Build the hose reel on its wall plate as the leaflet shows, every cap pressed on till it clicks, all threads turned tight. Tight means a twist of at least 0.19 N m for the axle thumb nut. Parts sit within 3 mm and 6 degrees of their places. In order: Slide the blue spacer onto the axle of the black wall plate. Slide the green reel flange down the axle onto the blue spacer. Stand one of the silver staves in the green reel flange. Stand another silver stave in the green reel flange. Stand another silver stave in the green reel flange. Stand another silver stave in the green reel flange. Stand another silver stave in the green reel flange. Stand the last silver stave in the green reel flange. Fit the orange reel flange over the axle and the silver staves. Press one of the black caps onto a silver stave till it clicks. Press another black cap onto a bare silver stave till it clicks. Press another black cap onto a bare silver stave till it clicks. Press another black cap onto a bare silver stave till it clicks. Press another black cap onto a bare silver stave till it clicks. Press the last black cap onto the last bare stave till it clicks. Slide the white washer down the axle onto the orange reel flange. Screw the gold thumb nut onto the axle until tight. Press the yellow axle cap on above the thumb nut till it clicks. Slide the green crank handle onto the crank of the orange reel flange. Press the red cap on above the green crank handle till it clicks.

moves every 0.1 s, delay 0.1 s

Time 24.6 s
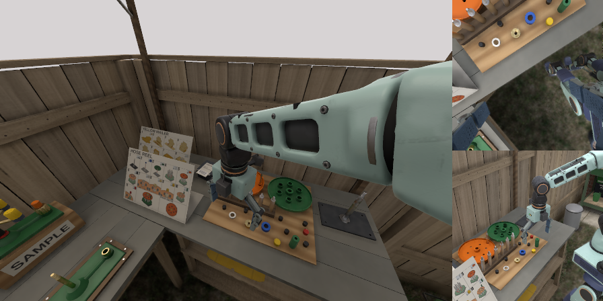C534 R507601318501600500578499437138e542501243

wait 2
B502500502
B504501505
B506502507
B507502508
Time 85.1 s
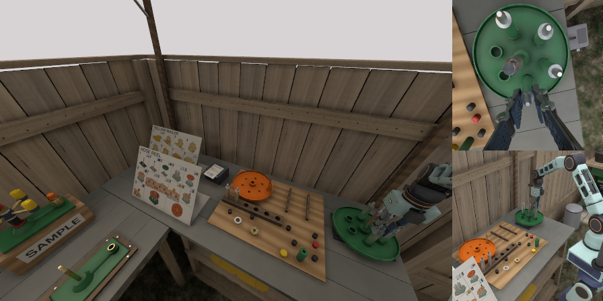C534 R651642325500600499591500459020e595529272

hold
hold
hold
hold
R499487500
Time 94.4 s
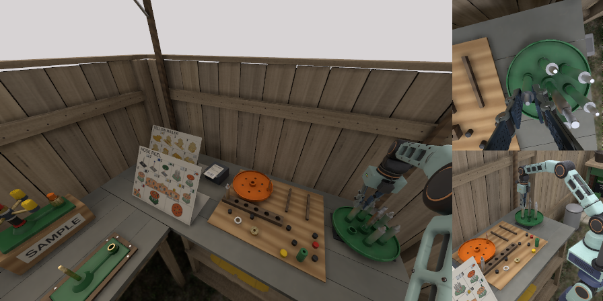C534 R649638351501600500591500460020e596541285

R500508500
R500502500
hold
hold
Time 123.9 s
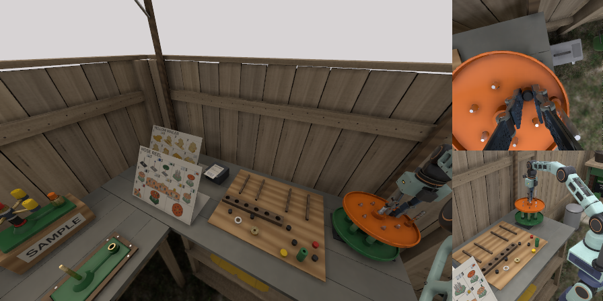C534 R673635342501600502591499460020e609552282

R499501499498500502515
R499499499
hold
hold
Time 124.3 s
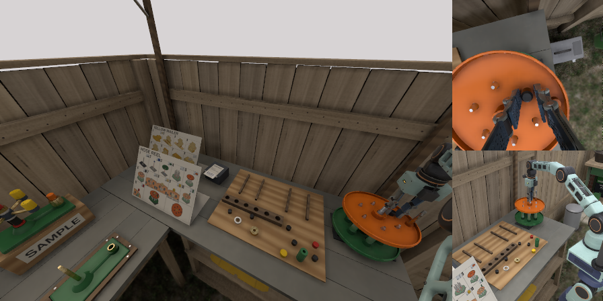C534 R672635340500600500591500460032e608552281

hold
hold
R499484500
R498467500
R494454500501500500503
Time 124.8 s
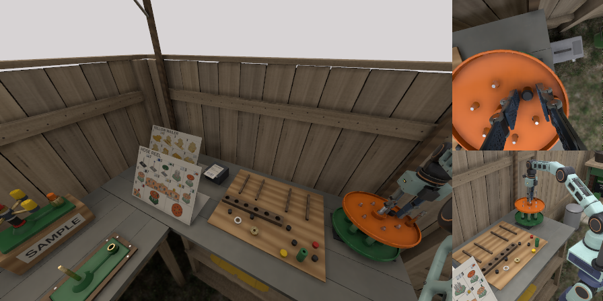C535 R672633340500600500591500460035e608552281

R487452498
R475456496
R463465495
R453484494
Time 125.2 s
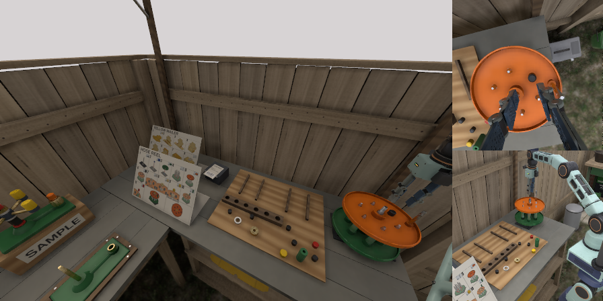C534 R666613340500600501591500459038e602541278

R448501494
R447514493
R449521493
R452526493
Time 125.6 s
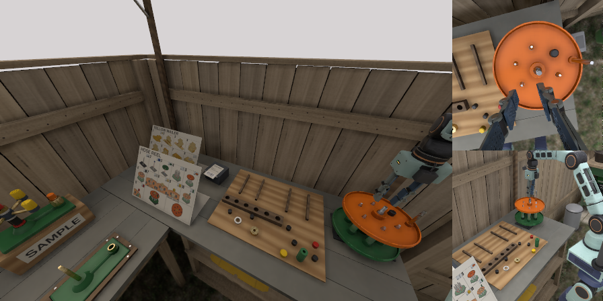C534 R645611337500600501591500460038e588523271

R453529493
R454530494
R455532494
R456534494
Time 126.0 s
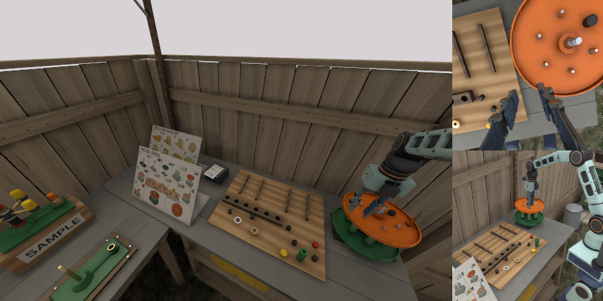C534 R625623334500600501591500460038e579516267

R457533494
R457534494
R457534494499501500500
R457534494
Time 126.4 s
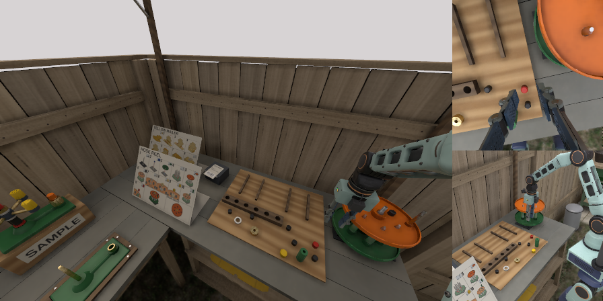C534 R606637331500600501591500460038e573514268

R458534495
R458535495
R459536495
R467531496
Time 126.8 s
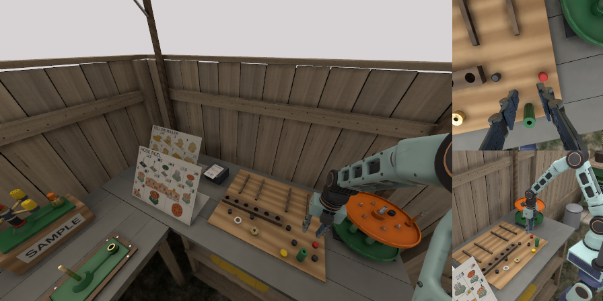C534 R587652329500600500591500459038e568516274

R478524497
R489514498
hold
hold
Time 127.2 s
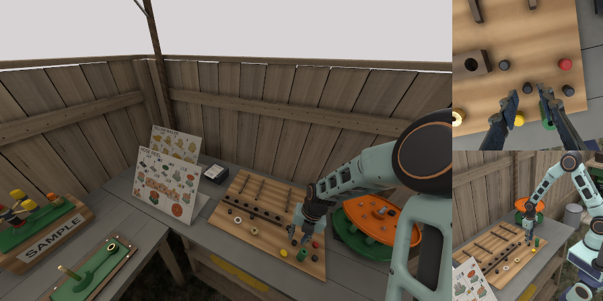C534 R577663327500600500591499459038e565519280

hold
hold
R500503501
R501508501
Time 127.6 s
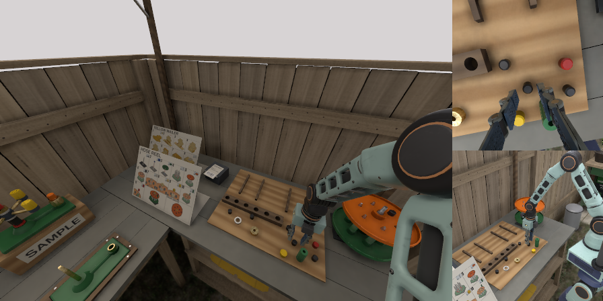C534 R577663327500600500591500459038e565519280

R501514501
R500518500
R500512500
R500504500
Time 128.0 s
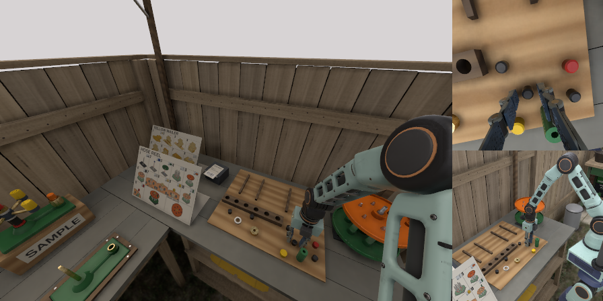C534 R577669327500600500591500459038e567522283

R500500500
R500500500501500500462
hold
hold
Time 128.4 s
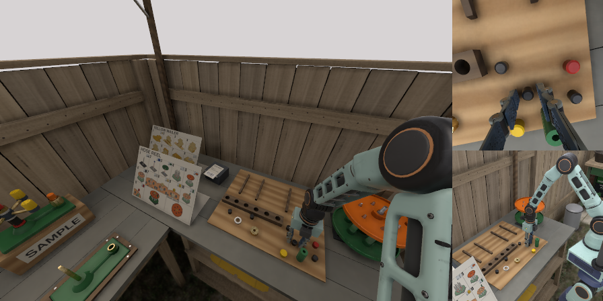C534 R577670328500600500591500459031e567523284

hold
hold
hold
hold
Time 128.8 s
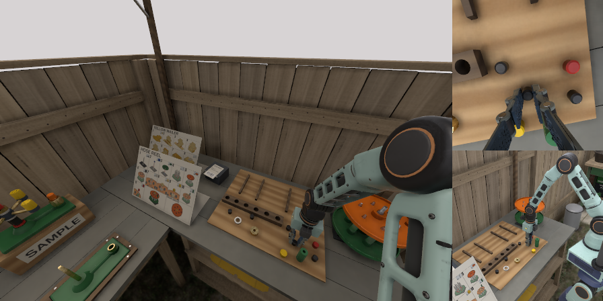C534 R577670328500600501591500459019e567523284

hold
R506489498
R514476496
R525467493
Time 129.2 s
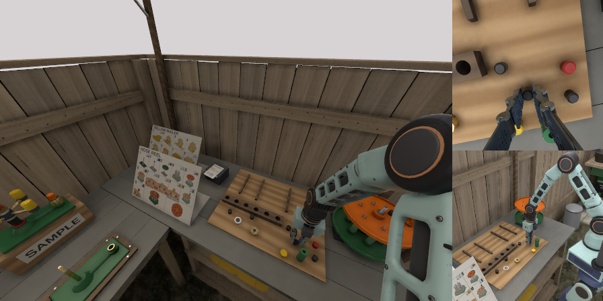C535 R579666327500600501591500459019e567522282

R534463491
R538462490
R538463490
R539464491
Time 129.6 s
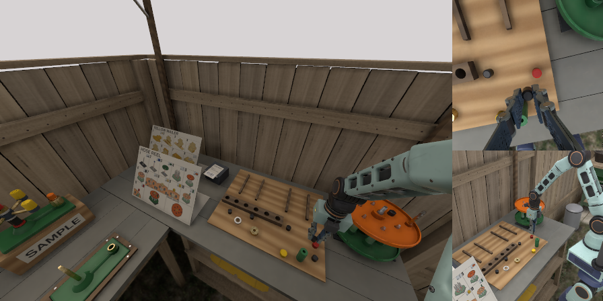C534 R593650324500600501591501459019e570514270

R541465491
R543466492
R544469493500500500500
R546472496
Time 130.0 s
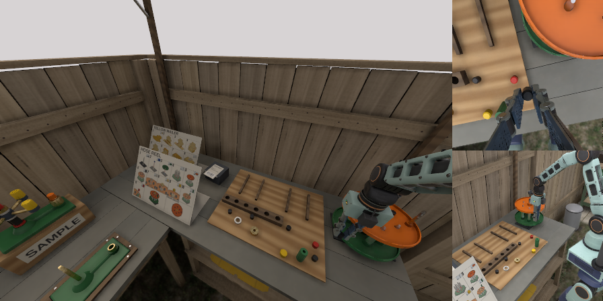C534 R611635320499600501591501459019e573511261

R549476499
R551481503
R552486506
R554491508501500499500
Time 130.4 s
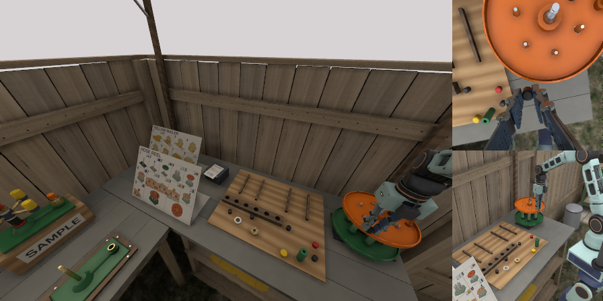C534 R633625320499600501591501459019e580513261

R553497511
R553500513
R551503513
R544506511
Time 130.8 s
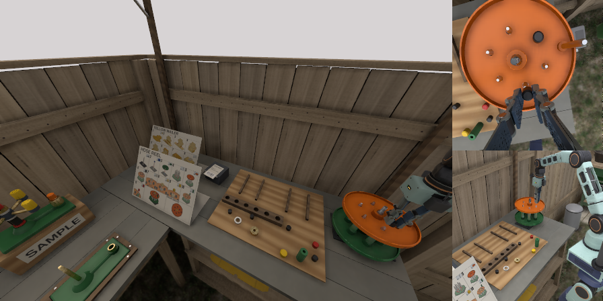C534 R655624325499600501591501459019e593523266

R531509508
R516506505
hold
hold
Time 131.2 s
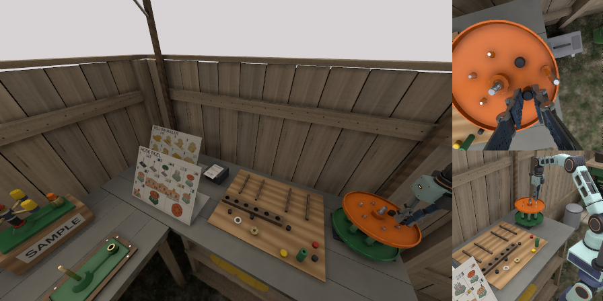C534 R667627328499600501591501459019e602534271

hold
R499502498
R498506497499500500500
R499513498
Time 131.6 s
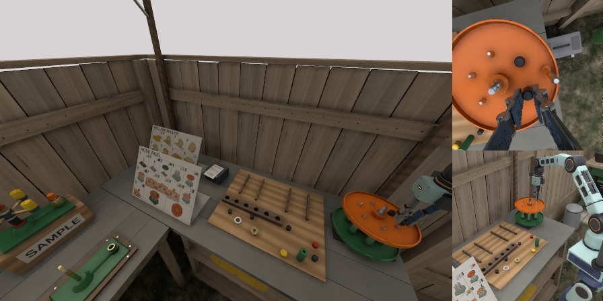C534 R666628327500600501591501459019e602534271

R499518499
R500517500
R500512500
R500510500
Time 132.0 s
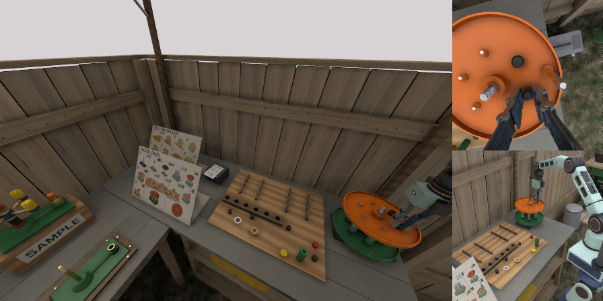C534 R666634327500600501591500459019e602535272

R499514500
R499518500
R499521500
R499522500
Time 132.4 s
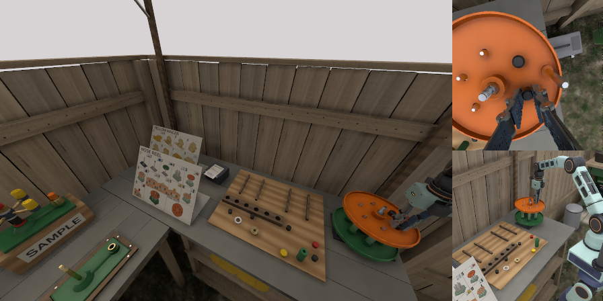C534 R667634328501600502591500459019e604535273

R499521500
hold
hold
R499509500
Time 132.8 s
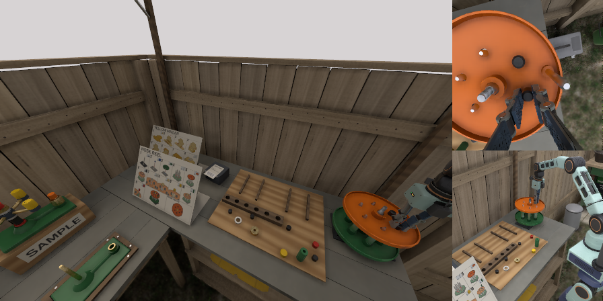C534 R667635328501600502591500459019e604536273

R499501500499500502516
R499499500499500501500
hold
hold
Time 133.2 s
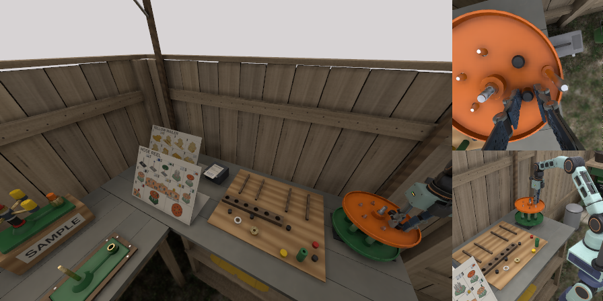C534 R666635327500600501591501459033e603535272

hold
hold
R497485499
R492470496500501500500
R478467488500503500500
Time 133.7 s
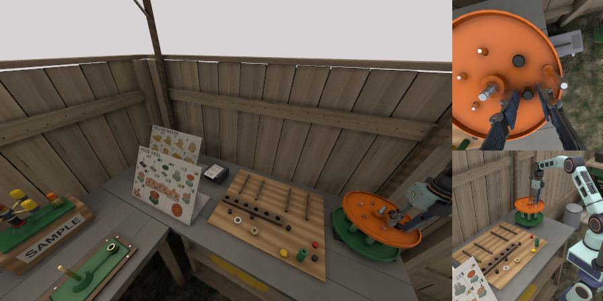C535 R666633326500600501591500459035e602534271

R464475481500504500500
R454486477500504500500
R450496476499505501500
R449506478499505501500
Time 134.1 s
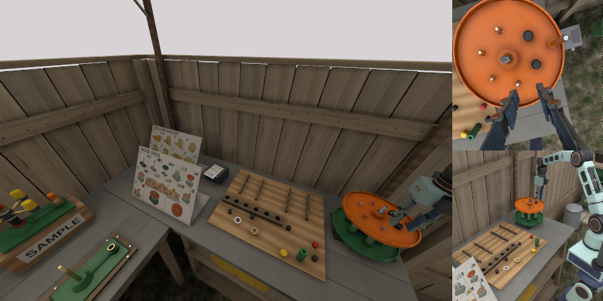C534 R652621319501600501589500454035e590520263

R449514482499504501500
R449522487499504501500
R451528492500504501500
R453533497500504501500
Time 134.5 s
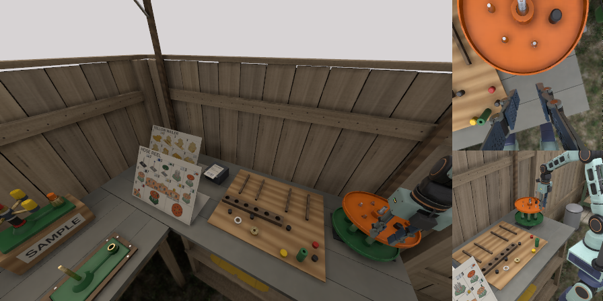C534 R630626312500600501586500448035e577511257

R456536500499504501500
R459538502499505501500
R460541504500505501500
R461541505500504500500
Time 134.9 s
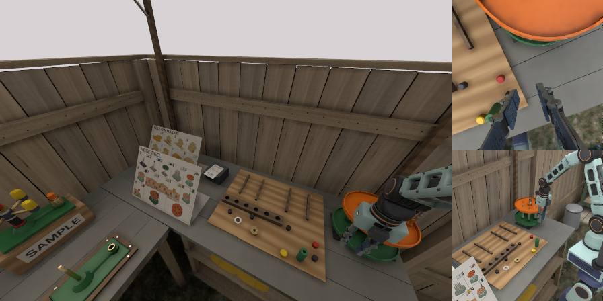C534 R611642311500600500582500443035e573510259

R462541504500504500500
R470536504500504501500
R480528502
R490515501501501500500
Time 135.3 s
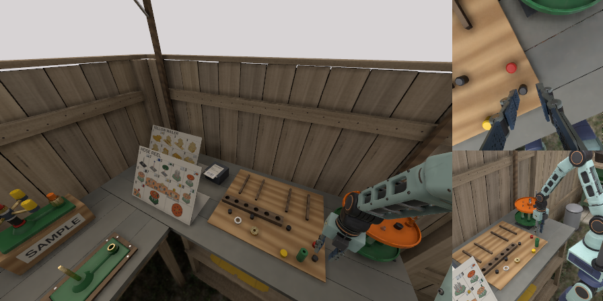C534 R595659313500600500578500438035e572515270

hold
R500500500
hold
hold
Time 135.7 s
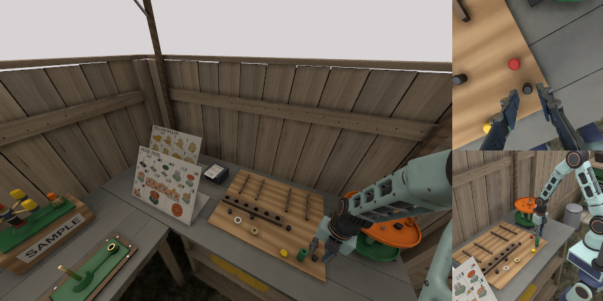C534 R593663313500600501578500437035e572516273

R499503500
R499508500
R499515500499500500500
R500518500
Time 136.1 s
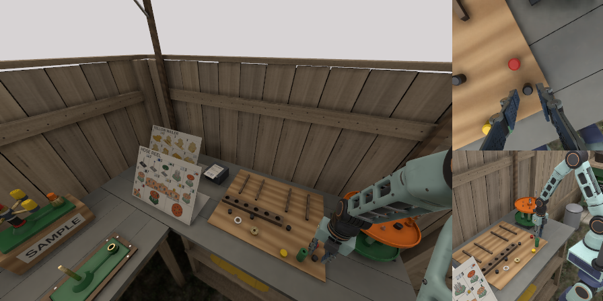C534 R592665313500600501578500437035e573517274

R500512501
hold
hold
R500500499500500500465
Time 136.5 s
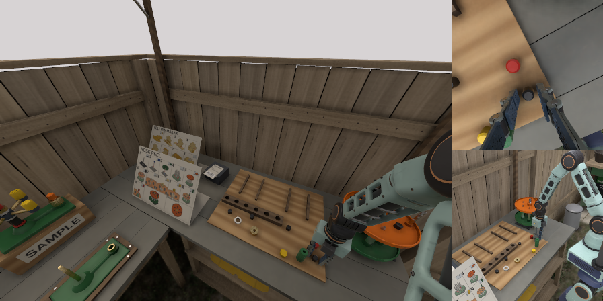C534 R592670313500600500578500437035e574520277

hold
hold
hold
hold
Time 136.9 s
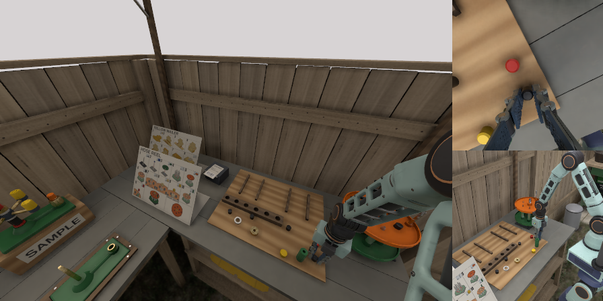C534 R592670313500600500578500437020e574520277

hold
hold
hold
R503485502
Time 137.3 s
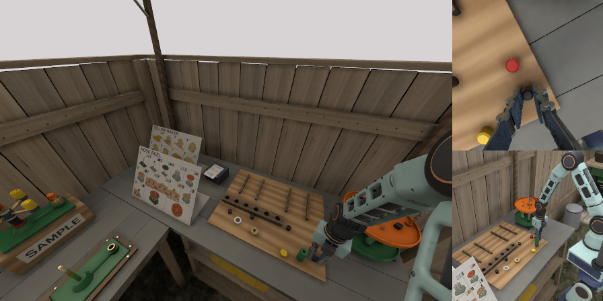C534 R592670313500600500578500437020e574520277

R506470506500498500500
R512461512500497500500
R518458518500496500500
R523459523500496501500
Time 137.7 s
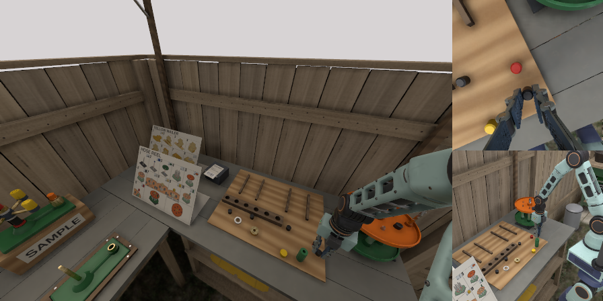C534 R595659316500600500579500439020e572516271

R525461525500496501500
R528462527500496500500
R529464528500496500500
R531468528500497500500
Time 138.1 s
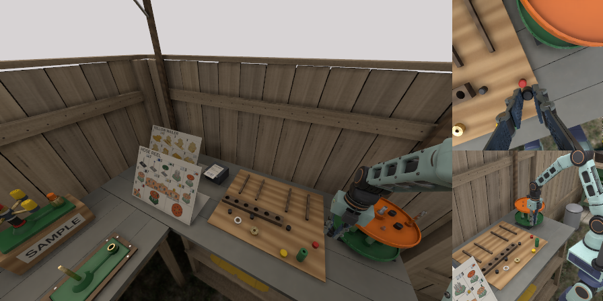C534 R606641326500600500583500444020e573514267

R534470528501497500500
R537473527501496499500
R540476525501496499500
R544481523500496500500
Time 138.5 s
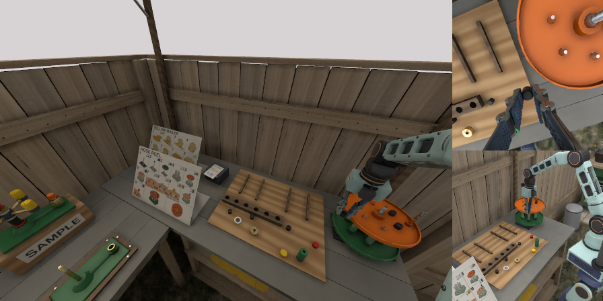C534 R620628338499600500586501448020e578518271

R547486521500496500500
R551492518501496499500
R552498515501497499500
R553503514501497499500
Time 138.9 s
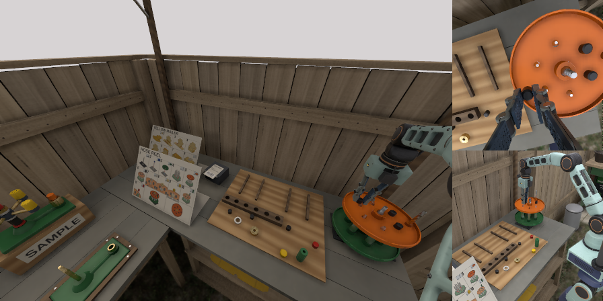C534 R640621347499600500589501454020e589529278

R551508513501496499500
R538515510501496499500
R525517506
R512511504
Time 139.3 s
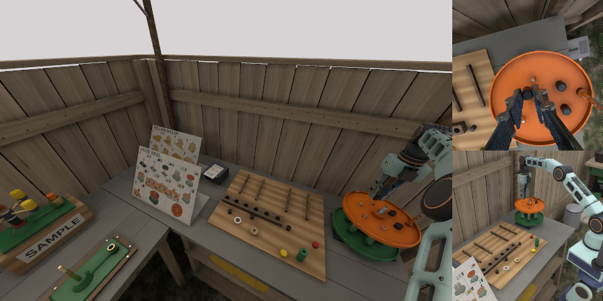C534 R660625352499600501591501458020e602550286

R504504502
hold
hold
R500503499499499500500
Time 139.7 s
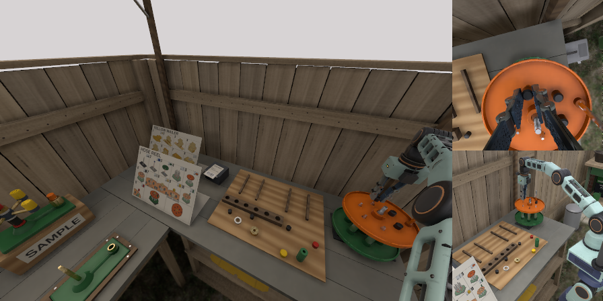C534 R664627353500600501591501459020e604555287

R500506498
R499512498499500500500
R500517499
R500517500
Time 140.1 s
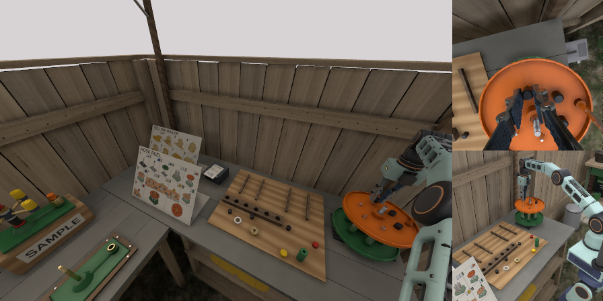C534 R663630353500600500591500459020e604555287

R500514500
R499512500
R500516500
R500521500
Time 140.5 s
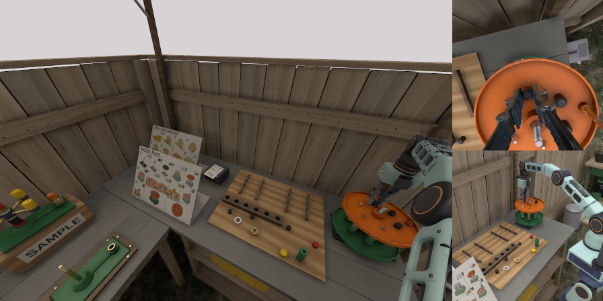C534 R664634353501600501591500459020e605556288

R499524499
R499524499
hold
hold
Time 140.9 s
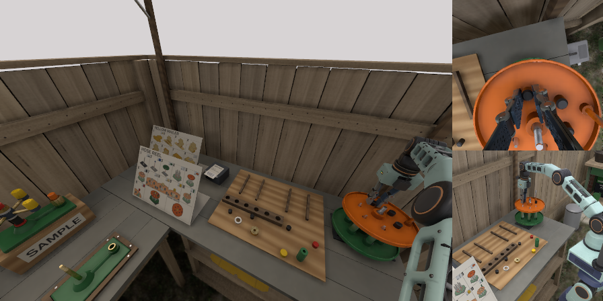C534 R664635354501600501591499459020e605556288

hold
R499510499
R499501499498500502515
R499499499
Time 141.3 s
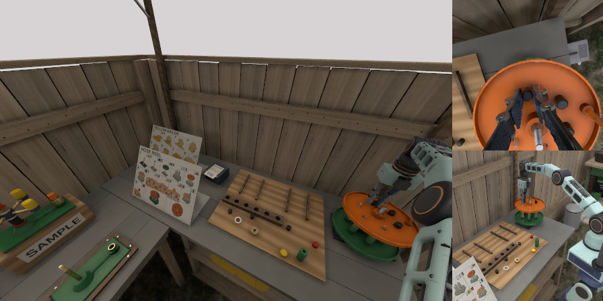C534 R664635353501600501591500459020e605556288

hold
hold
hold
hold
R498484500500497500500
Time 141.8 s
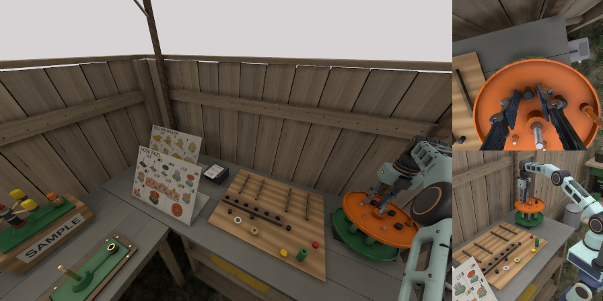C534 R663635353499600500591500459035e604556288

R494469502500494500500
R479465507500490500503
R462474511500487500500
R451488512500485499500
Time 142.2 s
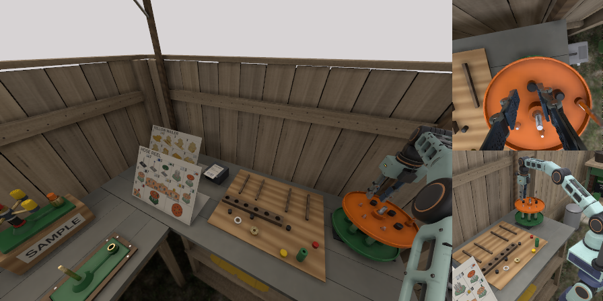C534 R659625354499600500595501467037e602552288

R447500510500485500500
R445510505499484500500
R446515500499484500500
R446519495500485500500
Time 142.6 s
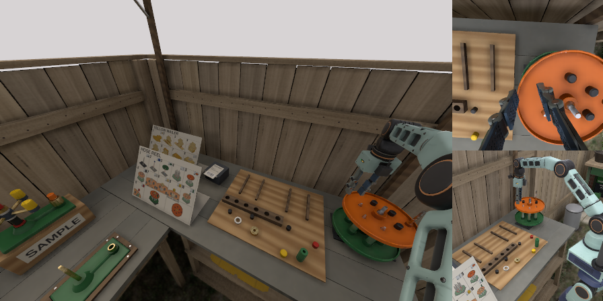C534 R638624358500600500599500489038e591536285

R449521491500485501500
R449523489500484501500
R450524488500484500500
R451525487500485500500
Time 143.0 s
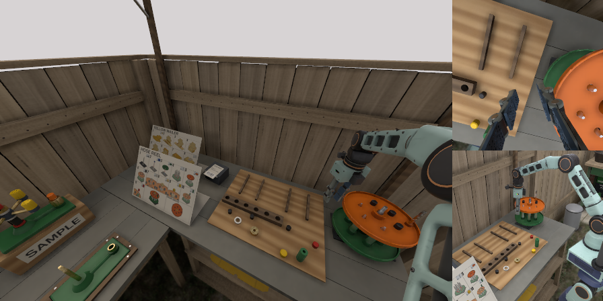C534 R615632355500600500599500513038e582526281

R452527487499485501500
R454528487499485501500
R455529487500485500500
R456532488500485500500
